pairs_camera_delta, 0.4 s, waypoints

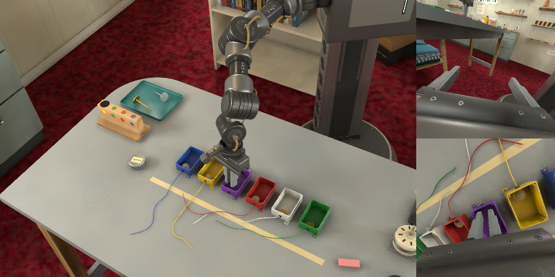R 71 130 1461, 3 77 64, -66 -46 59, 13. L 783 50 1661, -98 9 20, 8 -72 69, 110. Camera 2062, -8 -67 -73

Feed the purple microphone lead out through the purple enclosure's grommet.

R: position x=+0 y=-3 z=-4 rotation rx=+0.1 ry=+0.0 rz=-0.1 | L: position x=+0 y=+0 z=+0
